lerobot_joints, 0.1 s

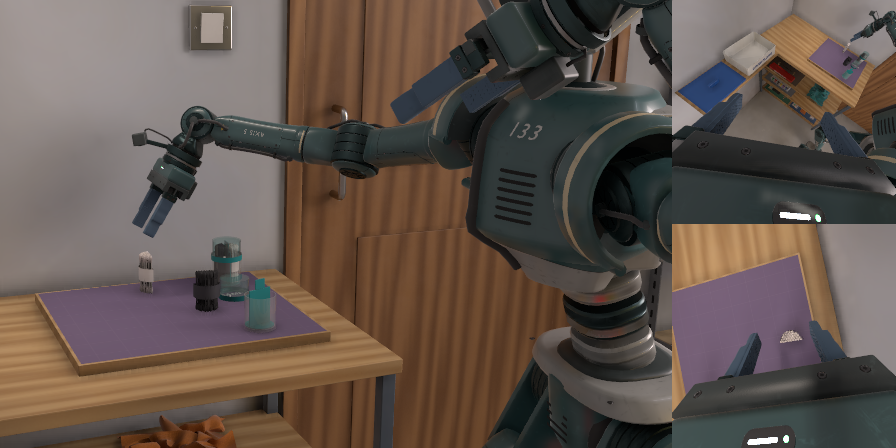R joints 53 64 -31 46 -99 73 -40, 538 -636 146, 50 10 -86, 19 -98 -1, 68. L joints -12 88 67 105 -51 92 -17, 341 363 498, 53 -61 -59, -76 -65 -2, 110. Torso joints 399. Base. Camera 653 1216 608, -24 -94 -24, -97 24 3
{"right_j1.pos": 53.1, "right_j2.pos": 63.9, "right_j3.pos": -30.7, "right_j4.pos": 46.1, "right_j5.pos": -98.9, "right_j6.pos": 72.7, "right_j7.pos": -40.2, "right_grip.pos": 62, "left_j1.pos": -12.4, "left_j2.pos": 87.9, "left_j3.pos": 66.9, "left_j4.pos": 105.2, "left_j5.pos": -51.4, "left_j6.pos": 92.0, "left_j7.pos": -17.1, "left_grip.pos": 100, "t1.pos": 399.2, "forward.pos": 0.0, "left.pos": 0.0, "turn_left.pos": 0.0}

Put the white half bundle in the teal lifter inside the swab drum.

{"right_j1.pos": 53.6, "right_j2.pos": 63.7, "right_j3.pos": -31.0, "right_j4.pos": 45.7, "right_j5.pos": -99.6, "right_j6.pos": 72.3, "right_j7.pos": -40.1, "right_grip.pos": 62, "left_j1.pos": -12.4, "left_j2.pos": 87.9, "left_j3.pos": 66.9, "left_j4.pos": 105.2, "left_j5.pos": -51.4, "left_j6.pos": 92.0, "left_j7.pos": -17.1, "left_grip.pos": 100, "t1.pos": 399.2, "forward.pos": 0.1, "left.pos": 0.0, "turn_left.pos": 0.0}
